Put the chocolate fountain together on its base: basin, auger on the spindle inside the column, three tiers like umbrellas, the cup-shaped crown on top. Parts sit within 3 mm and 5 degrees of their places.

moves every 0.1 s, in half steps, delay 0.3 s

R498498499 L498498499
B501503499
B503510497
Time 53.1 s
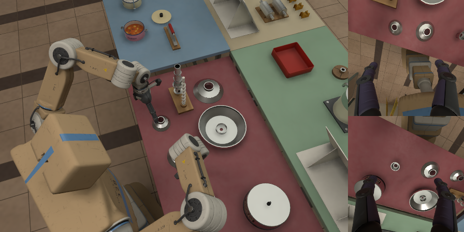C561 R510773339500600500439500579126t500426646i500574647e512689286 L462758406500600500561500421126t500575646i500426647e405679411

B507520495
B511530492
B514539490
B517548487
B519553486
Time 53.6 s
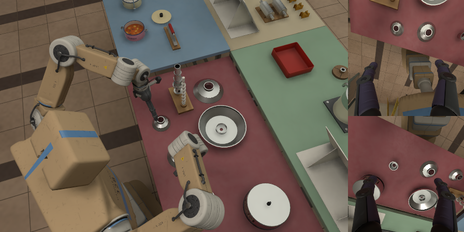C561 R508773345500600500440500580126t500426646i500574647e509689292 L461758412500600500560500420126t500575646i500426647e404679419

B521559484
B523564483
B524567482
B524566482
B523565483
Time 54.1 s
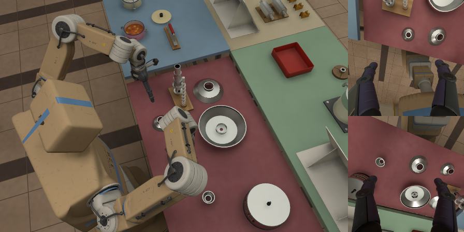C561 R502773366500600500444500583126t500426646i500574647e501689310 L457758435500600500556500417126t500575646i500426647e401679441

B522563484
B521559484
B519551486
B516544488
B513537490
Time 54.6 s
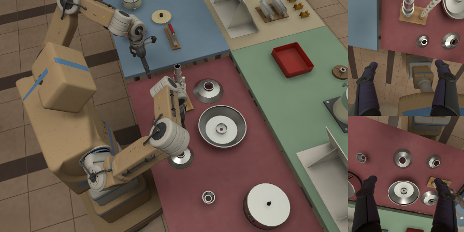C561 R493773398500600500450500586126t500426646i500574647e488689344 L454758470500600500550500414126t500575646i500426647e398679482

B509527493
B506517496
B502507498
hold
hold
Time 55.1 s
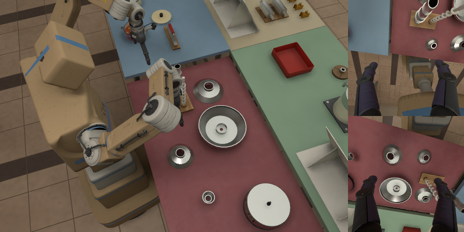C561 R490773412500600500452500588126t500426646i500574647e483689357 L453758485500600500548500412126t500575646i500426647e398679498

hold
hold
L497500501
R498506499e512524503 L496506498e506514501
R496520498e521550502 L496520498e509530504
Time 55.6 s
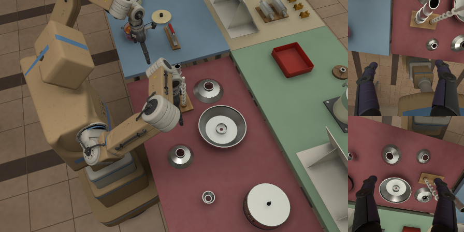C561 R490773412500600500453500588126t500426646i500574647e483689359 L453758485500600500548500412126t500575646i500426647e398679500

R498536499e524568504 L498536499e510548507
R498548499e524576506 L498548499e513556510
R498554499e523580508 L498554499e514560513
R498548499e517568507 L498548499e511554509
R496542498e511556505 L496542498e509550504
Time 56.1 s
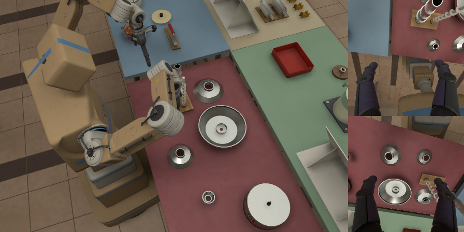C561 R490780412500600500452500588126t500426646i500574647e487701359 L453765485500600500548500412126t500575646i500426647e400687502

R496538498e505546504 L496538498e507548503
R496540498e505546504 L496542498e509550504
R498540499e503544503 L498540499e509550504
R498542499e503546503 L498540499e510552507
R496538498e503542503 L498538499e508550506
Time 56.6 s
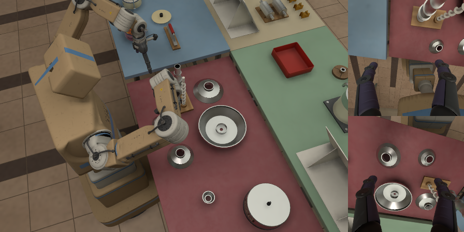C561 R490792412500600500453500588126t500426646i500574647e490716359 L453777485500600500548500412126t500575646i500426647e401700504

R496536498e503542503 L496538500e508550506
R496528498e499538502 L496528498e507548503
R498514499e498524504 L496514498e508536501
hold
hold
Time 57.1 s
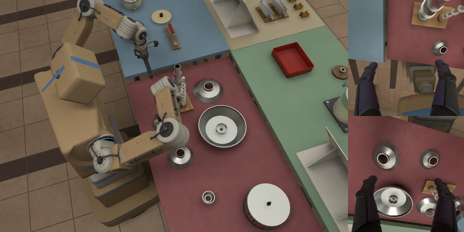C561 R490803412500600500453500588126t500426646i500574647e491726359 L453788485500600500548500412126t500575646i500426647e402713506

hold
hold
R498498499500498500500t500501500i500499500
R503500499500490500500t500505500i500495500e496494500
R510502498501476498500e491484496
R519504495503454497500t500505500i500496500e484472491
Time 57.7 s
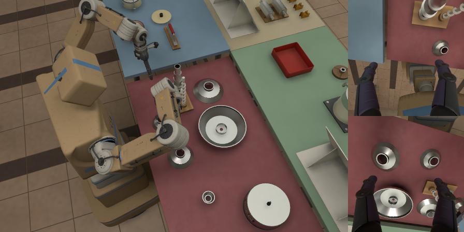C561 R490803412500600500452500588126t500426646i500574647e491727359 L453788485500600500548500412126t500575646i500426647e403714506

R529504493503434497500t500504500i500496500e481468488
R538508492503420497500i500499500e487480490
R544510495503414497500t500505501i500490502
R549514497501410498500t500501500i500499500
R552516500496410500500t500506502i500488502
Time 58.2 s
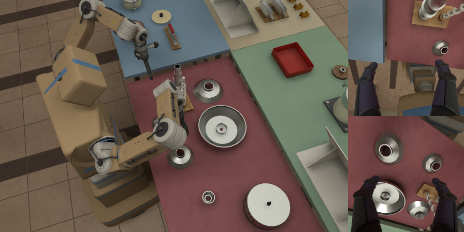C561 R495804411501600501428500569119t500432646i500568647e487722357 L453788485500600500548500412126t500575646i500426647e403714506

R554522506489410500500t500498499i500503499
R558524512484410497500t500505501i500492501e493520582
R563522520475414492500t500497498i500506498e482528608
R567520526470418485500t500498499e470538622
R565518532468422478500e462544619
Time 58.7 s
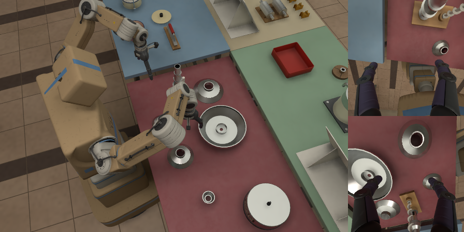C561 R510810411499600498401499489107t500437647i500560648e486724367 L453788485500600500548500412126t500575646i500426647e403714506

R561518530468426473500e466548594
R554526525473424471500e489542552
R549538519481420472500e517534505
R545548511488416473500e541530465
R543552507492412473500e553530442
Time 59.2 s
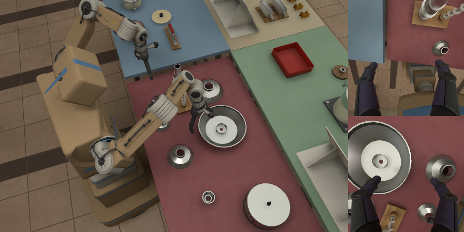C561 R528815418523595478432499427113t500435646i500565647e480733390 L453788485500600500548500412126t500575646i500426647e403714506

R536548507497416477500e557532427
R530544506502426481500e556540420
R521534502504444486500e546540428
R513522501504464491500e532536446
R504508502502482494500
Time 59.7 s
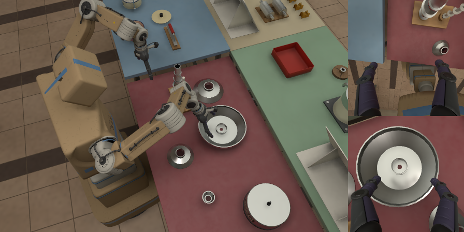C561 R540827422552585498499499400114t500434646i500565646e492741376 L453788485500600500548500412126t500575646i500426647e403714506

hold
R498496499501498498500
hold
hold
hold
